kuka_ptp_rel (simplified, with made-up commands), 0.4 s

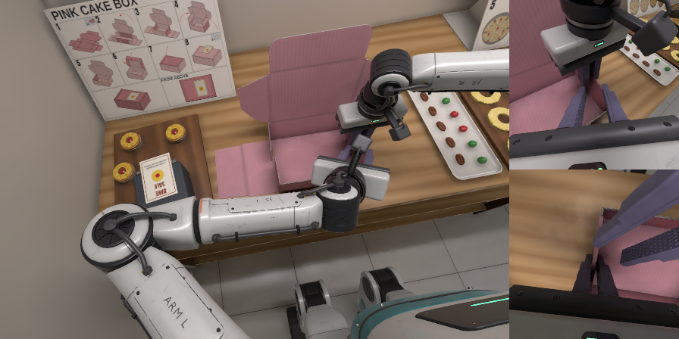R joints 94 9 -104 78 -84 81 -111, 491 -24 27, 0 -5 -100, 3 100 -5, 12. L joints 82 43 -99 135 29 -57 85, 439 4 91, 58 -52 -63, -51 -83 22, 35. Torso joints 323. Base. Camera 209 248 627, 41 0 -91, -17 -98 -8

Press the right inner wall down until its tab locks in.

R: PTP_REL {A1 0.06, A2 -1.25, A3 -0.64, A4 -1.13, A5 -0.13, A6 1.28, A7 0.14}
R: GRIP(11.8)
L: PTP_REL {A1 -0.74, A2 0.14, A3 -0.27, A4 -0.31, A5 -0.88, A6 0.38, A7 -0.05}
L: GRIP(35.0)
